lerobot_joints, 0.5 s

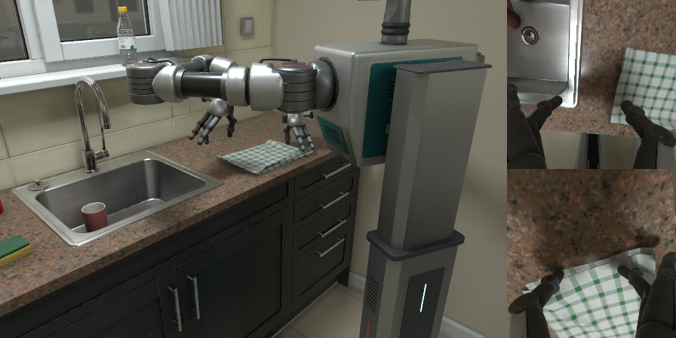R joints 83 9 -101 76 87 -78 -119, 639 -31 189, -3 -1 -100, -99 -12 3, 82, tips 0 -52 145, 23 102 130, 0 48 147, -23 103 129. L joints 91 62 -91 109 -100 88 -17, 504 333 313, 14 10 -99, 43 -90 -3, 90, tips 0 55 145, 23 -103 129, 0 -52 147, -23 -102 129. Torso joints 780. Base. Camera -783 679 750, 86 -32 -39, -35 -94 -2
{"right_j1.pos": 82.5, "right_j2.pos": 9.1, "right_j3.pos": -101.0, "right_j4.pos": 75.7, "right_j5.pos": 87.4, "right_j6.pos": -77.6, "right_j7.pos": -119.4, "right_grip.pos": 65, "right_thumb_x.pos": 0.0, "right_thumb_y.pos": -52.1, "right_thumb_z.pos": 144.9, "right_index_x.pos": 23.0, "right_index_y.pos": 101.5, "right_index_z.pos": 130.2, "right_middle_x.pos": 0.0, "right_middle_y.pos": 48.0, "right_middle_z.pos": 147.1, "right_ring_x.pos": -23.0, "right_ring_y.pos": 102.7, "right_ring_z.pos": 128.8, "left_j1.pos": 90.5, "left_j2.pos": 61.9, "left_j3.pos": -91.4, "left_j4.pos": 109.2, "left_j5.pos": -99.8, "left_j6.pos": 87.9, "left_j7.pos": -17.0, "left_grip.pos": 71, "left_thumb_x.pos": 0.0, "left_thumb_y.pos": 54.8, "left_thumb_z.pos": 144.8, "left_index_x.pos": 23.0, "left_index_y.pos": -102.7, "left_index_z.pos": 128.9, "left_middle_x.pos": 0.0, "left_middle_y.pos": -52.4, "left_middle_z.pos": 146.6, "left_ring_x.pos": -23.0, "left_ring_y.pos": -102.3, "left_ring_z.pos": 128.9, "t1.pos": 780.3, "forward.pos": 0.0, "left.pos": 0.0, "turn_left.pos": 0.0}

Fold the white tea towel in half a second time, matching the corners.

{"right_j1.pos": 82.2, "right_j2.pos": 9.9, "right_j3.pos": -101.4, "right_j4.pos": 77.3, "right_j5.pos": 87.0, "right_j6.pos": -77.3, "right_j7.pos": -120.0, "right_grip.pos": 91, "right_thumb_x.pos": 0.0, "right_thumb_y.pos": -66.4, "right_thumb_z.pos": 143.6, "right_index_x.pos": 23.0, "right_index_y.pos": 103.3, "right_index_z.pos": 129.2, "right_middle_x.pos": 0.0, "right_middle_y.pos": 67.4, "right_middle_z.pos": 145.7, "right_ring_x.pos": -23.0, "right_ring_y.pos": 102.5, "right_ring_z.pos": 128.2, "left_j1.pos": 90.5, "left_j2.pos": 61.7, "left_j3.pos": -91.4, "left_j4.pos": 108.9, "left_j5.pos": -99.8, "left_j6.pos": 87.9, "left_j7.pos": -17.1, "left_grip.pos": 71, "left_thumb_x.pos": 0.0, "left_thumb_y.pos": 54.8, "left_thumb_z.pos": 144.4, "left_index_x.pos": 23.0, "left_index_y.pos": -103.0, "left_index_z.pos": 128.7, "left_middle_x.pos": 0.0, "left_middle_y.pos": -53.5, "left_middle_z.pos": 146.3, "left_ring_x.pos": -23.0, "left_ring_y.pos": -102.4, "left_ring_z.pos": 128.9, "t1.pos": 780.0, "forward.pos": -0.1, "left.pos": 0.0, "turn_left.pos": 0.0}
